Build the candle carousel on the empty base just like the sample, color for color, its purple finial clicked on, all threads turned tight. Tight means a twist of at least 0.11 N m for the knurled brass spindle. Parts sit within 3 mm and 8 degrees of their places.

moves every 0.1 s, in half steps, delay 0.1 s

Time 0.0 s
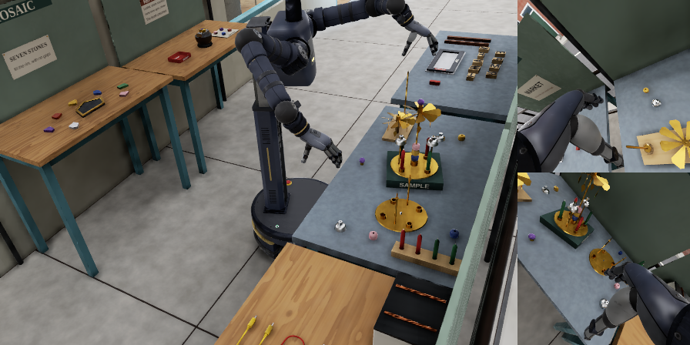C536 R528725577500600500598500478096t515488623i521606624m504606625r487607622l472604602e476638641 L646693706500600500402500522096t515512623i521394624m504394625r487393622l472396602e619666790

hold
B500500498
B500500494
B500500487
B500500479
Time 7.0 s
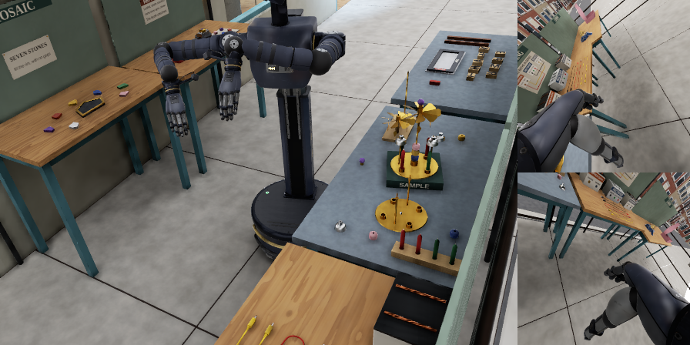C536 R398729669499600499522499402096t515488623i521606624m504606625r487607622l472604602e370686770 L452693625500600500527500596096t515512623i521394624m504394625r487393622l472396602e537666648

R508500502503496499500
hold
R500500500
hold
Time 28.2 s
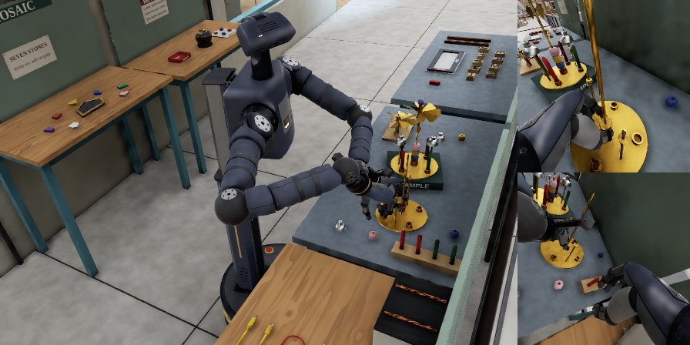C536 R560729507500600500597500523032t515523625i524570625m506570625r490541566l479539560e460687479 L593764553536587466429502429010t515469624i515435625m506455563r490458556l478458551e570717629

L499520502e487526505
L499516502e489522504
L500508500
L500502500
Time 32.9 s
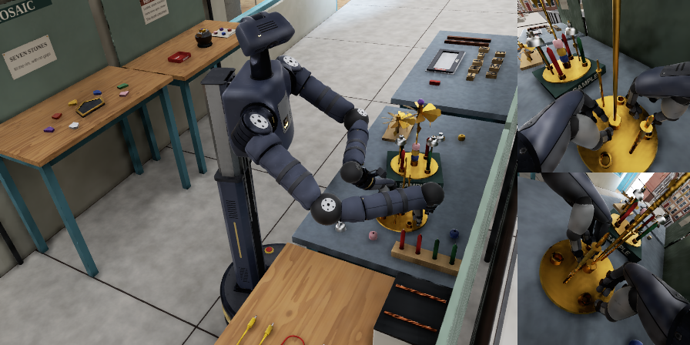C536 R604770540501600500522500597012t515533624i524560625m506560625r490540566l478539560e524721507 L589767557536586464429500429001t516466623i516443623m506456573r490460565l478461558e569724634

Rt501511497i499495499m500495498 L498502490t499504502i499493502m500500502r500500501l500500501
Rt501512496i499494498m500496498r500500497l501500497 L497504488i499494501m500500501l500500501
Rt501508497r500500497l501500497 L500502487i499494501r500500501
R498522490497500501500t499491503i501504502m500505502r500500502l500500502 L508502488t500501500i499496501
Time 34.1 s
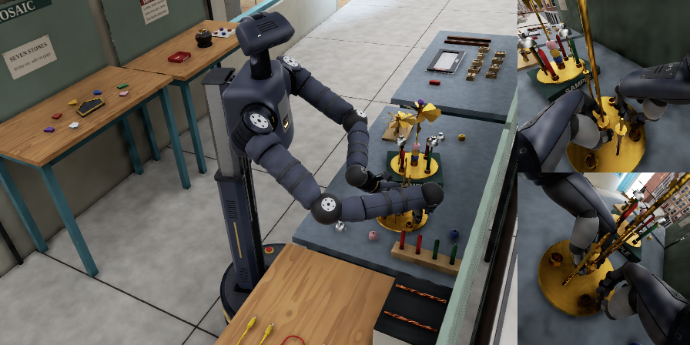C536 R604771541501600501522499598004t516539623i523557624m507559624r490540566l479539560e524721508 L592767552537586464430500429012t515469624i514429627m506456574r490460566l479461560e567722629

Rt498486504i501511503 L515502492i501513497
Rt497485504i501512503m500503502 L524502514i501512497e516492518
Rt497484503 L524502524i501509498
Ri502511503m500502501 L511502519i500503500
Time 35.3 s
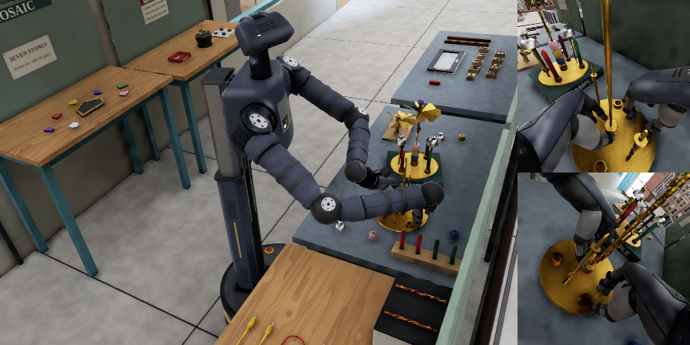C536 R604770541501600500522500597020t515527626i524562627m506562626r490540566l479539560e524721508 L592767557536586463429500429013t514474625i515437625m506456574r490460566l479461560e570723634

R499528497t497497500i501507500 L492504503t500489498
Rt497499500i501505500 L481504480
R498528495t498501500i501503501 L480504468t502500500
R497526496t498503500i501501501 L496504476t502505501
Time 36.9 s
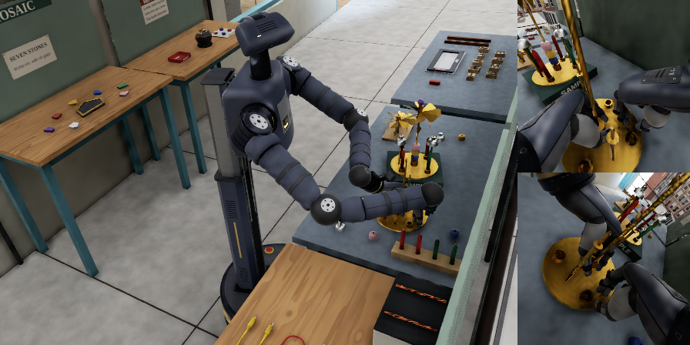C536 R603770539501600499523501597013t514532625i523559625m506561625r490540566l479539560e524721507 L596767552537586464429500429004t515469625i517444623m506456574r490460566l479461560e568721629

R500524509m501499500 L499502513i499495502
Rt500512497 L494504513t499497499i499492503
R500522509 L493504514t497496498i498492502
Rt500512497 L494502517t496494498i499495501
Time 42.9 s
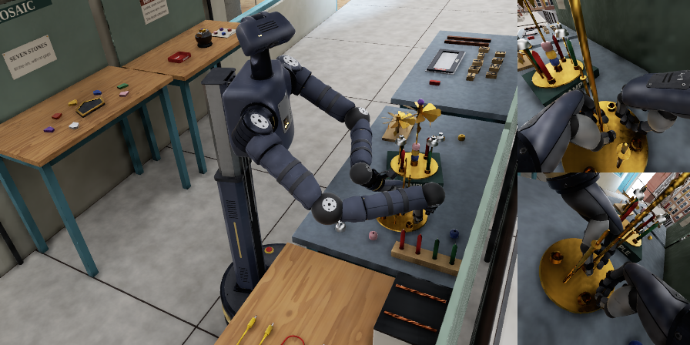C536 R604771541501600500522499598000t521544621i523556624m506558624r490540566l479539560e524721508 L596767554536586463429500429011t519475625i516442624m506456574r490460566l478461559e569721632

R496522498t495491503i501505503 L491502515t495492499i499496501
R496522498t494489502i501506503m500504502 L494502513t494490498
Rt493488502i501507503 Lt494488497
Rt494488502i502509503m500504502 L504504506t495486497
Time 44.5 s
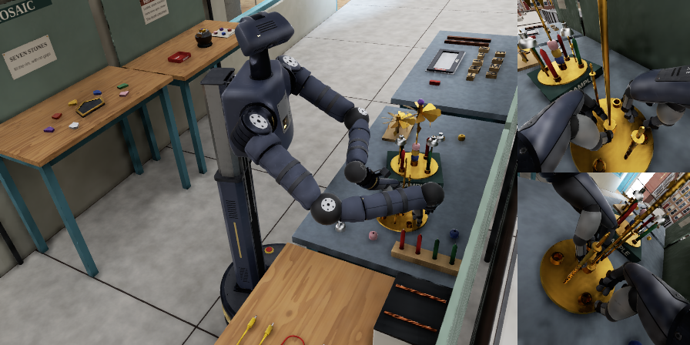C536 R604770541501600501522499598016t514531625i524562626m507562626r490540566l479539560e524721508 L592767556536586463429499430010t513471624i515437626m506456574r490460566l478461559e570723634

Ri501507501m500501500 L501506512t504483495
Rt498493501i501505501 L488504488t505489496
Rt499496500m500499499 L482502472t505494498
R498526495t500499500i500502500m500498499 L495502473t504500500
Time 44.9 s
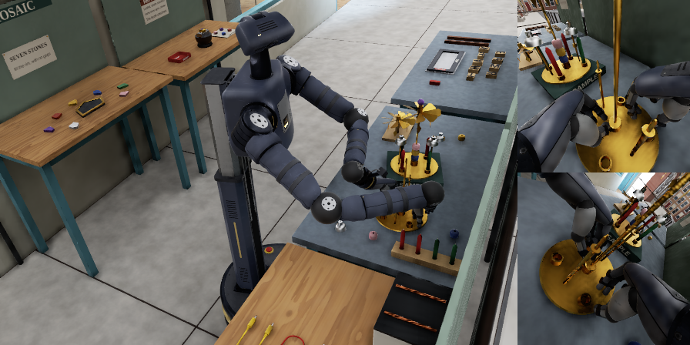C536 R604770541501600499522500598024t512525626i525565626m506563626r490540566l479539560e525721508 L589767557536586463429500429000t515455620i515437626m506456574r490460566l478461559e569724634

Rt501501500i500501500 L509504482t502506503
Rt501503500 L516504485t501509503
Rt502504500i499499500m500499500 L517504482t501510503i501504499
Rt503506499i499498500 L518504480t500509502i501506499
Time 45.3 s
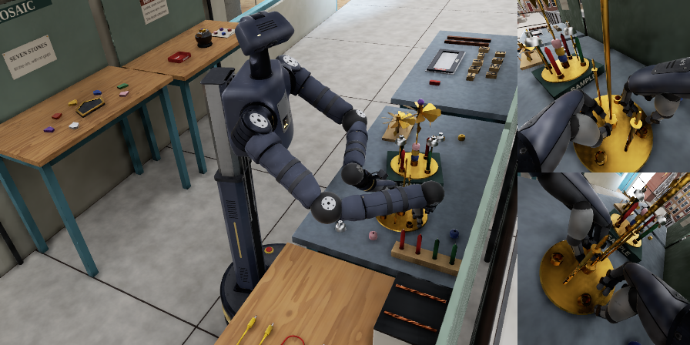C536 R604770541501600499522500598024t512525626i525565626m506561625r490540566l479539560e525721508 L590767555537586464430500429003t517462623i514432626m507456574r490460566l478461559e567724631

Rt503508499i499497500 L515504478t500506502i501508499
Rt504509499i499496500 L512504479t500504501i502511498
Rt504511499i499495499 L509504480t499502500i502513497e499490488
Rt505512498i499494499 L509504482i502514497
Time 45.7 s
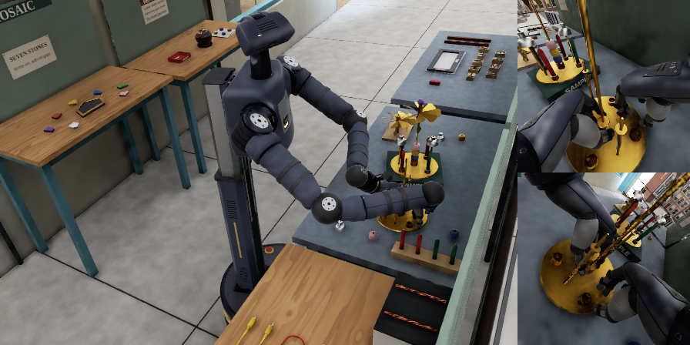C536 R604770541501600500521500598022t512526626i525565627m506560625r490540566l479539560e524721508 L593768552537586464430500429012t517470625i515430627m507456574r490460566l478461559e567723629

Rt505513497i498493498 L511502490t499500500i502513497
Rt505512497i499497499 L523502508i501512497
R496526505t504511498 L525502523t499499500i500507498
R498524508t505510498i501501500 L517500526i500502499
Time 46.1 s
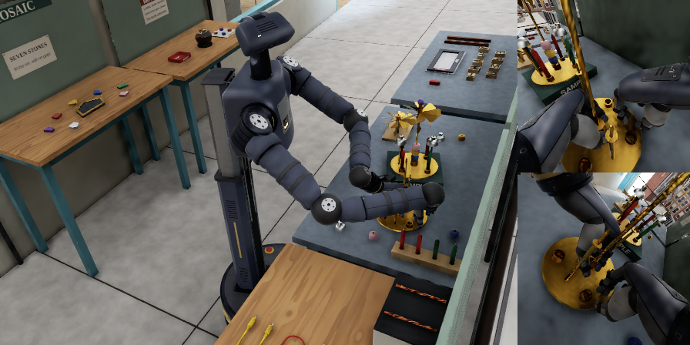C536 R604770539501600499522501598014t514531624i523559625m506560625r490540566l479539560e524720508 L596768551537586464429500429005t516470625i516443624m507457573r490460566l478461559e568721629

Rt505511498 L503502517i499495502
R497524507 L496504514i499493502
L491502514
Rt505512497 L491502515t496495499
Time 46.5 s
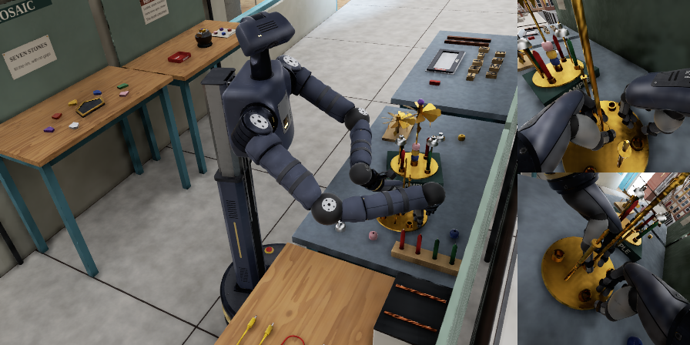C536 R604770539501600499522501598014t514532625i524560625m506560625r490540566l479539560e524720508 L596768554537586463429500429011t518473625i516439625m506456574r490460566l478461559e569722632

L491502518t495493498i500498500
L493502519t494491498
Rt505512497 L496504518t494488497
L498504519t496487497
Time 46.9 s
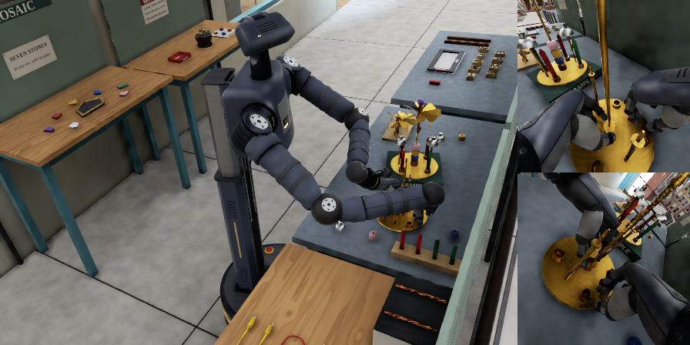C536 R604770539501600499522501598013t514532625i524560625m506560625r490540566l479539560e524720508 L593767556536586463429500429015t515476625i516437625m506456574r490460566l478461559e570723634

L493504510t499487497
Rt506513496 L483502490e494498484
R497524507 L480502473t502494499e488494470
L491502476t503502501
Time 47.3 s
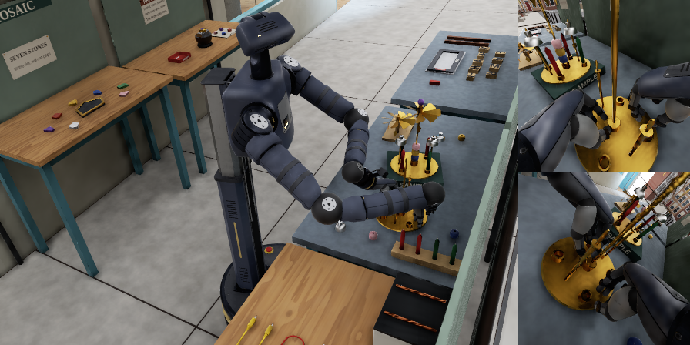C536 R604770539501600498522501598015t514531625i524560625m506560625r490540566l479539560e525720508 L590768556537586463429500429002t512463622i516437625m506456574r490460566l478461559e569724634

Rt505513496 L505502485t503506502
Rt500501500i500504502m500503501 L513502486t502507502i501505500
R496520498t497493503i501506503 L515502483
R495522496t496491502i501508503m500506502 L511504481i501507499
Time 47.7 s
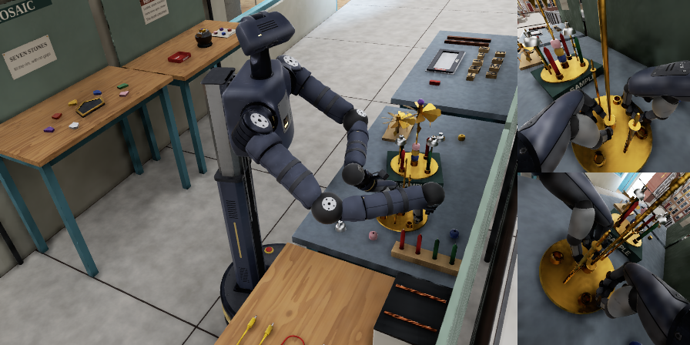C536 R604771541501600500522500598000t519543622i523555623m506557624r490540566l479539560e525721508 L591767554537586464430500429010t515468624i514431626m507456574r490460566l478461559e568723631

R495524496t496490503i502510504m500505503 L509504480i501510498
Rt495489503m500505503 L509504482i501512498
R497526496t495488503i502512503 L509502482i502513498
Rt495487503i502513503m501506502 L509502482i502514497
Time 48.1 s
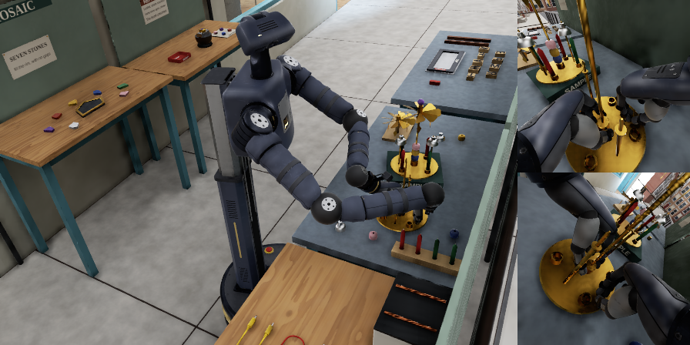C536 R604771541501600501522499598002t517540623i522554624m506558624r490540566l479539560e524721508 L593768552537586464430500429011t515470625i514431627m507456574r490460566l478461559e567722629

Rt495486503i503514503 L510502489i502513497
Rt495486503i503514503m501506502 L521502508i501512497
Rt494485503m500506503 L525502523i501509497
Rt494485503i502513503 L516502523i500504498
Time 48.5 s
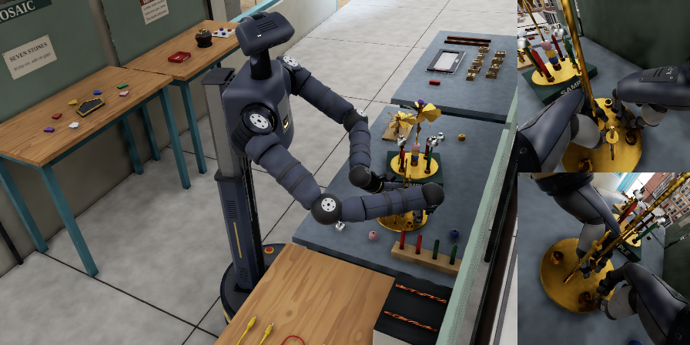C536 R604770540501600501522499598007t516538623i523559625m506561625r490540566l479539560e524721508 L596767552537586464429500429005t515470625i516444624m507456574r490460566l478461559e568721629

R498528499t495485503i502512503 L501504516i499496501
Rt495485502m501504502 L497504512i499492502
R498528499 L494504513t497495498i499492502
Rt496487502 L493504514t495493498
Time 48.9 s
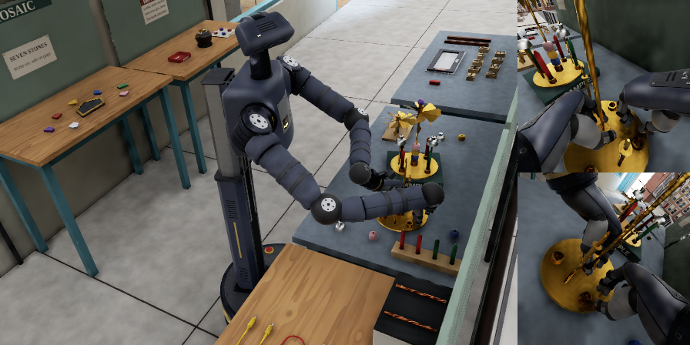C536 R604770540501600501522499598014t515533624i524562626m506562626r490540566l479539560e524721508 L596767554537586463429500429012t519475626i516440625m506456574r490460566l478461559e569722633

Ri502509502 L494504513e506498507
R498528499t497491502i501508502m500503501 L499504511t493489497
R498528499t498494501i501506501m500502501 Lt494488497
Rt499497500i501505501m500501500 Lt495487497
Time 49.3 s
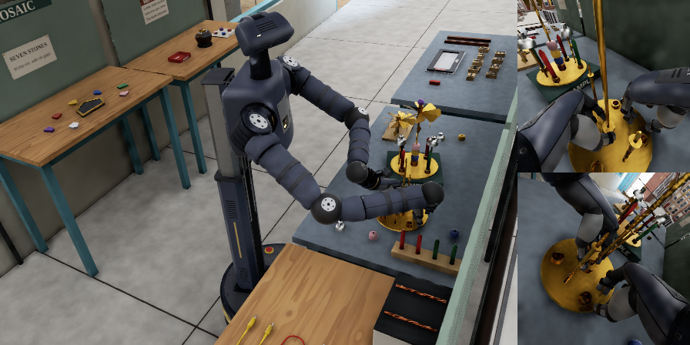C536 R604770540501600500522500598024t512525626i524564627m507563626r490540566l479539560e524721508 L594767556536585463429500430014t515476625i516437625m506456574r490460566l478461559e570722634

Rt502507499i501505501m500501500 Lt497486497
Rt503509498i501504501m500501500 Lt498486497
R497526496t503509498m499500500 L509506504t500485496
Rt504510498i501503501m500499500 Lt501485496
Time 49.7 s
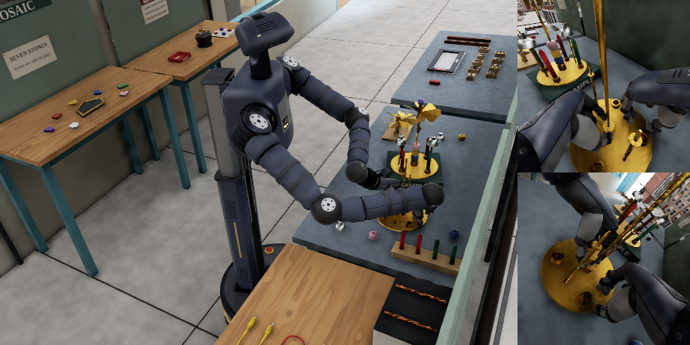C536 R604770540501600501522498598023t512525626i524564626m507563626r490540566l479539560e524721508 L593767556536586463429499430012t512474625i516437625m506456574r490460566l478461559e570722634

Rt504511498i500502501 Lt502484496
Rt505512498i500500501m500498499 L508506511
Rt505513497i500499500 L505508518t503484496
Rt506514498i500498500 L501508521
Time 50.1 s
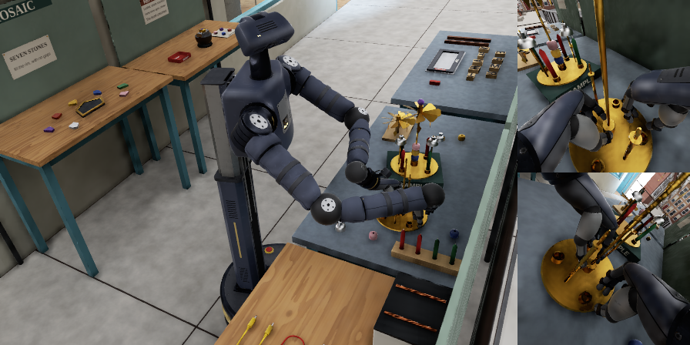C536 R604770540501600502522498598021t512527625i525565627m506561626r490540566l479539560e524721508 L593767556536586463429499430011t512472624i515437625m506456574r490460566l478461559e570722634

Rt506514497i499497499 L501506521t503484497
Rt507515496i499496499 L495504502t505487497
Rt507516496i499495499 L481504480
Rt508518496i499495499 L482502472t505498500
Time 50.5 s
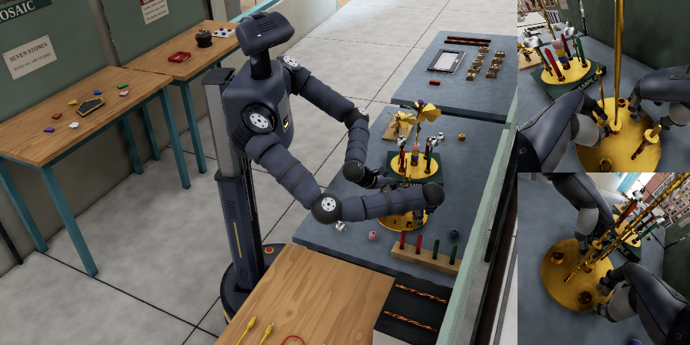C536 R604770540501600501522499598021t512527625i525565626m506560625r490540566l479539560e524721508 L591768558536586464429500429000t513458621i515437625m506456574r490460566l478461559e570724636

Rt508519495i499494499 L499502479t503503501
Rt508520495i498493499 L511502485t500510503
Rt509521494i498492498 L516504485t498511503i500504500
Rt509522494i498491498 L517504482t498510502i501505499
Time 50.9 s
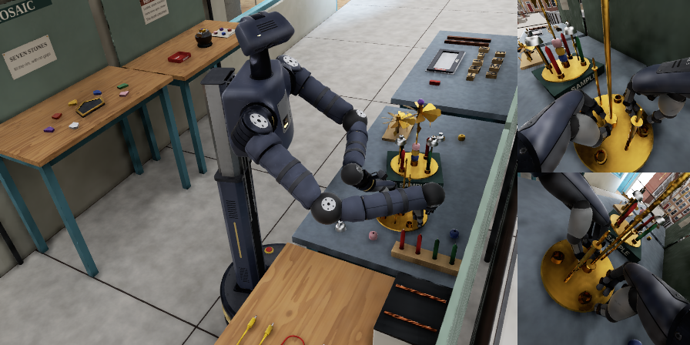C536 R604770540501600501521499598020t512527625i525564626m506560625r490540566l479539560e525721508 L590768555537586464430500429004t516463623i514432626m507456574r490460566l478461559e568724632

Rt510524493 L516504481t499505501i501508499
Ri498490497 L511502481i502510498
Rt511525492i498489497 L509502482i502512498
Rt511526491i497488496 L509502482i502514497
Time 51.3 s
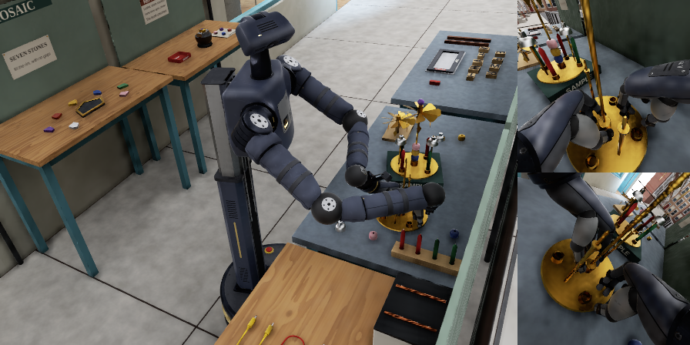C536 R604770540501600501521499598020t513528625i525564626m506560625r490540566l479539560e524721508 L593768553537586464430500429012t515470625i514430627m507456574r490460566l478461559e567723630

Rt511525491 L509502482i502514497
Ri500500501 L514500498i501513497
Rt510523492i501506502m500499501 L526500521e518492522
R495522511i502506502m500498501 L524500529
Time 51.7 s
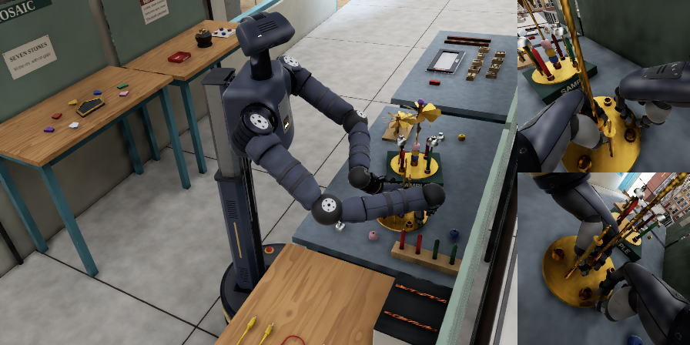C536 R604771539502600499522500598010t514533624i522554624m506562625r490540566l479539560e524721508 L595768551536586464429500429007t515470625i516441625m507457573r490460566l478461559e567722629

Ri502506502 L509502522i500501500
R495524511t510522492i501506502m500498501 L496502514i499494501
Ri501507502m500498501 L491502514t498496499i499493502
Rt510522492 L491502515t496495498i499494501
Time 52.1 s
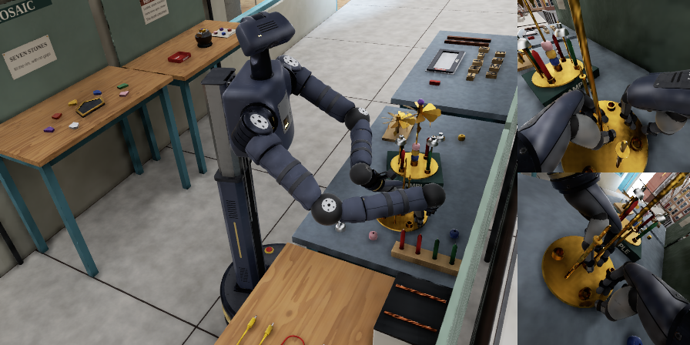C536 R604770539502600500522500598011t514533624i523556624m507562625r490540566l479539560e524721508 L596768554537586463429500429010t519473625i516441624m506456574r490460566l478461559e570722633

Ri501508502m500497501 L491502518t495494498
Rt511522492i501509502 L493502519t494492498
Rm499497501 L495502520t494489497
Ri502509502 L495504520t495488497
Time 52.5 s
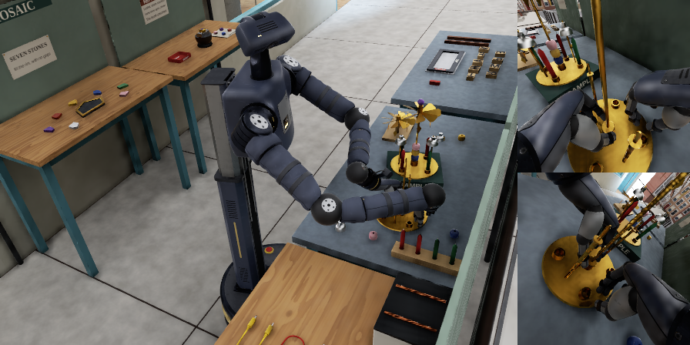C536 R604770539502600500521499598012t515533624i523558625m507561625r490540566l479539560e524721508 L593768556536586463429500430015t516477625i515438625m506456574r490460566l478461559e570723634

L498504519t497487497
L489502504t500488497
R494526508 L478502481
Ri501508502 L481502474t503497500
